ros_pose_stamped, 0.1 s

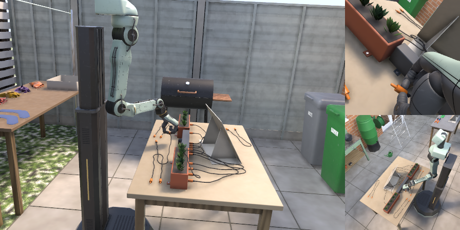R 341 274 68, -9 3 -100, 96 28 -8, 1, tips 22 41 128, 24 68 130, 8 53 76, -13 51 67. Base. Camera 420 -1628 803, -3 95 -30, 100 5 5
pose: {position: {x: 0.3413, y: 0.2736, z: 0.0680}, orientation: {x: -0.600, y: -0.799, z: 0.013, w: 0.046}}
gripper: {position: 0.0008}
thumb: {thumb_x: 0.0219, thumb_y: 0.0407, thumb_z: 0.1279}
index: {index_x: 0.0245, index_y: 0.0682, index_z: 0.1303}
middle: {middle_x: 0.0083, middle_y: 0.0530, middle_z: 0.0763}
ring: {ring_x: -0.0134, ring_y: 0.0509, ring_z: 0.0673}
base: {forward: 0.0000, left: 0.0000, turn_left: 0.000}

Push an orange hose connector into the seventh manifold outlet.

pose: {position: {x: 0.3822, y: 0.2722, z: 0.0900}, orientation: {x: -0.557, y: -0.829, z: -0.005, w: 0.053}}
gripper: {position: 0.0000}
thumb: {thumb_x: 0.0231, thumb_y: 0.0483, thumb_z: 0.1246}
index: {index_x: 0.0256, index_y: 0.0613, index_z: 0.1265}
middle: {middle_x: 0.0083, middle_y: 0.0530, middle_z: 0.0765}
ring: {ring_x: -0.0134, ring_y: 0.0505, ring_z: 0.0679}
base: {forward: -0.0002, left: 0.0000, turn_left: -0.001}
